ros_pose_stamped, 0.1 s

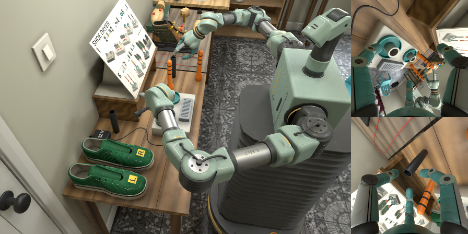R 528 -411 162, 59 -6 -81, -32 90 -30, 52, tips 0 -34 147, 30 17 146, -29 17 147. L 559 6 187, 18 -63 -75, 92 -15 35, 126, tips 0 71 147, 61 -36 147, -61 -35 147. Base. Camera 369 772 951, 10 -67 -73, -99 -15 1
right_pose: {position: {x: 0.5284, y: -0.4109, z: 0.1616}, orientation: {x: -0.200, y: 0.929, z: -0.096, w: 0.295}}
right_gripper: {position: 0.0522}
right_thumb: {thumb_x: 0.0000, thumb_y: -0.0342, thumb_z: 0.1467}
right_index: {index_x: 0.0297, index_y: 0.0165, index_z: 0.1463}
right_middle: {middle_x: -0.0295, middle_y: 0.0173, middle_z: 0.1467}
left_pose: {position: {x: 0.5592, y: 0.0060, z: 0.1871}, orientation: {x: 0.748, y: 0.562, z: -0.125, w: 0.331}}
left_gripper: {position: 0.1256}
left_thumb: {thumb_x: 0.0000, thumb_y: 0.0707, thumb_z: 0.1467}
left_index: {index_x: 0.0613, index_y: -0.0358, index_z: 0.1465}
left_middle: {middle_x: -0.0614, middle_y: -0.0351, middle_z: 0.1466}
base: {forward: 0.0000, left: 0.0000, turn_left: 0.000}

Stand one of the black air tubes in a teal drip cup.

right_pose: {position: {x: 0.5303, y: -0.4109, z: 0.1578}, orientation: {x: -0.200, y: 0.929, z: -0.096, w: 0.295}}
right_gripper: {position: 0.0524}
right_thumb: {thumb_x: 0.0000, thumb_y: -0.0345, thumb_z: 0.1462}
right_index: {index_x: 0.0300, index_y: 0.0166, index_z: 0.1463}
right_middle: {middle_x: -0.0297, middle_y: 0.0175, middle_z: 0.1467}
left_pose: {position: {x: 0.5592, y: 0.0062, z: 0.1870}, orientation: {x: 0.748, y: 0.562, z: -0.125, w: 0.331}}
left_gripper: {position: 0.1251}
left_thumb: {thumb_x: 0.0000, thumb_y: 0.0700, thumb_z: 0.1465}
left_index: {index_x: 0.0609, index_y: -0.0360, index_z: 0.1468}
left_middle: {middle_x: -0.0617, middle_y: -0.0354, middle_z: 0.1464}
base: {forward: 0.0000, left: 0.0001, turn_left: 0.000}
